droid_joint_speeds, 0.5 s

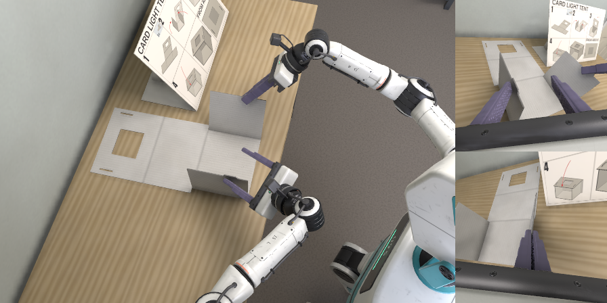R joints 56 41 -35 77 -99 73 4, 650 -226 133, 45 55 -70, 36 -83 -43, 2. L joints 86 16 -97 117 22 -88 -61, 539 -25 161, 87 -15 -48, 3 -94 34, 84. Torso joints 315. Base. Camera 277 310 1223, 27 -31 -91, -81 -59 -4

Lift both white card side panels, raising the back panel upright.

[-0.01, -0.10, 0.18, -0.65, 0.43, 0.11, -0.44, 1.00, -0.11, -0.35, -0.16, -0.55, -0.30, 0.49, -0.07, 0.27, 0.003, 0.000, 0.000, 0.000]
